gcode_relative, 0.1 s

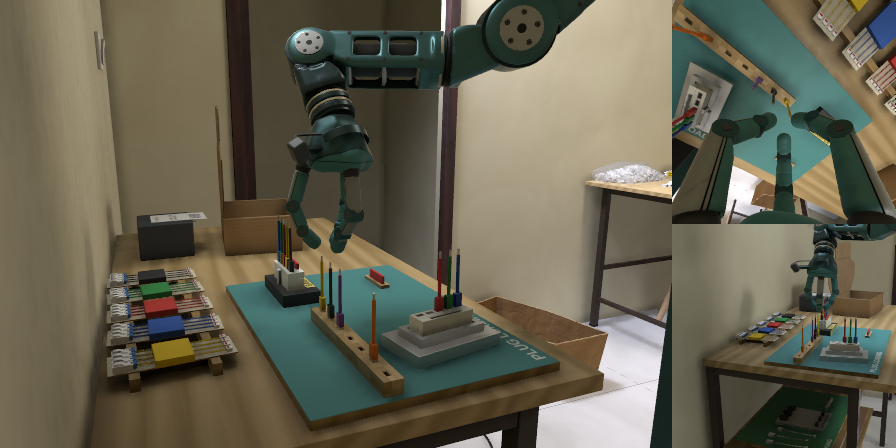R 536 -166 134, 7 -3 -100, 19 -98 4, 21, tips 0 -19 152, 16 9 152, -16 9 152. Base. Camera 779 470 302, -36 -91 -21, -93 37 -1

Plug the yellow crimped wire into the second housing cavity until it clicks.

G91 G1 X2.0 Y-2.0 Z-2.8 A-0.3 B-0.1 C1.6 S21.2
